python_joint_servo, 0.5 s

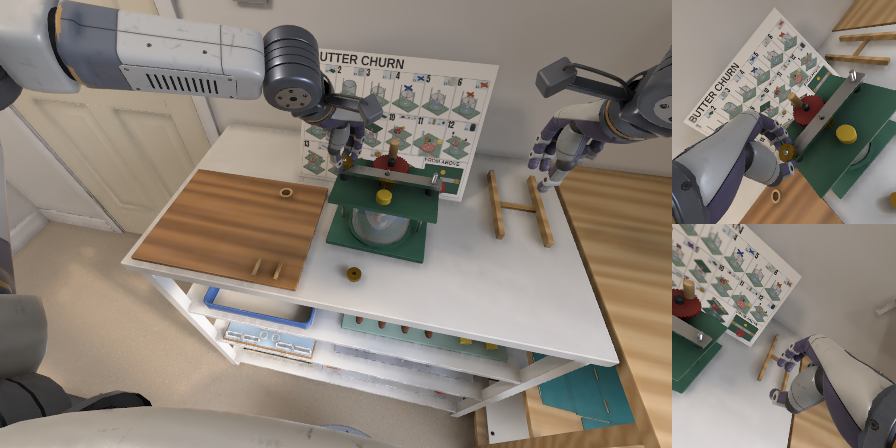R joints 132 53 -122 119 78 -67 72, 532 -222 233, 0 0 -100, 100 -8 0, 36, tips 15 22 124, 23 72 126, 6 72 125, -10 41 66, -21 39 59. L joints 114 39 -112 110 75 -55 57, 564 94 180, 0 1 -100, -93 37 0, 21, tips 15 -29 124, 23 -66 125, 5 -65 125, -10 -41 58, -21 -41 52. Torso joints 646. Base. Head 12 51. Camera 125 17 532, 62 13 -77, 21 -98 0
right.servo_j([2.312, 0.925, -2.135, 2.076, 1.356, -1.161, 1.253])
right.gripper.move(0.036)
right.move_thumb(0.015, 0.022, 0.124)
right.move_index(0.023, 0.072, 0.126)
right.move_middle(0.006, 0.072, 0.125)
right.move_ring(-0.010, 0.041, 0.066)
right.move_little(-0.021, 0.039, 0.059)
left.servo_j([1.997, 0.674, -1.950, 1.915, 1.304, -0.957, 0.996])
left.gripper.move(0.021)
left.move_thumb(0.015, -0.029, 0.124)
left.move_index(0.023, -0.066, 0.125)
left.move_middle(0.005, -0.065, 0.125)
left.move_ring(-0.010, -0.041, 0.058)
left.move_little(-0.021, -0.041, 0.052)
torso.move(0.646)
base.move(0.000, 0.000, 0.000)
head.move(0.208, 0.882)

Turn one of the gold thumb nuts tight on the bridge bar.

right.servo_j([2.314, 0.924, -2.135, 2.075, 1.358, -1.163, 1.252])
right.move_index(0.023, 0.072, 0.125)
left.servo_j([1.828, 0.732, -1.783, 1.674, 1.957, -0.896, -0.341])
left.gripper.move(0.006)
left.move_thumb(0.015, -0.044, 0.120)
left.move_index(0.022, -0.056, 0.122)
left.move_middle(0.005, -0.056, 0.122)
left.move_ring(-0.011, -0.042, 0.056)
left.move_little(-0.021, -0.041, 0.051)
torso.move(0.645)
